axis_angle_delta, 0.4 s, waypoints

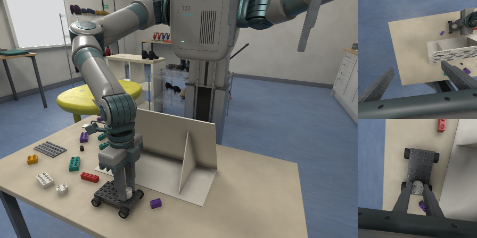R 675 -8 795, 0 0 -100, -100 0 0, 30. L 551 287 1216, 0 0 -100, 0 -100 0, 128. Base. Camera 1050 301 1249, -84 -34 -42, -39 92 3

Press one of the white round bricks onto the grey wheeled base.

right position: 0.0 0.0 -0.3; rotation: -0.14 -0.65 0.75 0.7; gripper: 1.4
left position: 0.0 0.0 0.0
base: 0.0 0.0 0.0
